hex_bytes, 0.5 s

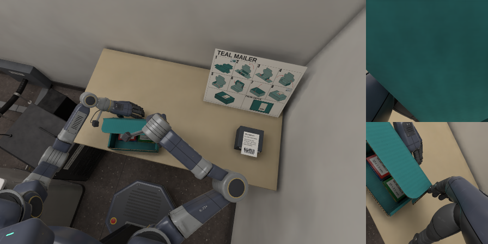R -106 804 218, 8 96 -25, -30 26 92, 96, tips 15 -9 124, 20 102 125, 4 102 126, -12 102 122, -28 102 104. L -262 991 353, 21 98 -1, -98 21 4, 96, tips 15 10 124, 21 -101 126, 4 -103 125, -13 -104 122, -28 -102 104. Base. Camera 1883, 0 95 32, 100 0 0

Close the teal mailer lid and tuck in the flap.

AD2A0975CA618A99C20068007F27FC8118307E780080C80080381B7FD8008027FE8008008008008008000008008008007FF7E47F8800800800800800800800800800800800800
